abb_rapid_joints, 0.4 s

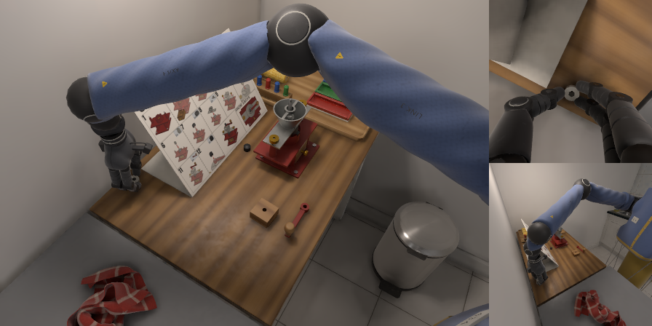R joints 103 -9 -125 57 -67 26 23, 924 162 28, 5 -6 -100, -70 71 -8, 17, tips 0 -22 176, 15 19 178, -15 18 178. Torso joints 613. Base. Camera 221 301 873, 51 -39 -77, -60 -80 0
MoveAbsJ [102.6,-9.1,-124.7,57.1,-67.1,25.7,23.1], vmax, fine, tool0;
g_MoveTo 17.3;
Set_thumb [0.0,-21.6,175.9];
Set_index [15.2,18.7,178.1];
Set_middle [-15.2,17.7,177.6];
Set_torso [613.0];
Set_base [0.0,0.0,0.0];

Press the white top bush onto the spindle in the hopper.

MoveAbsJ [104.4,-8.9,-123.0,59.9,-68.3,25.6,24.0], vmax, fine, tool0;
g_MoveTo 2.4;
Set_thumb [0.0,-17.1,174.4];
Set_index [15.2,13.2,176.2];
Set_middle [-15.2,15.8,177.1];
Set_base [0.0,0.1,0.0];
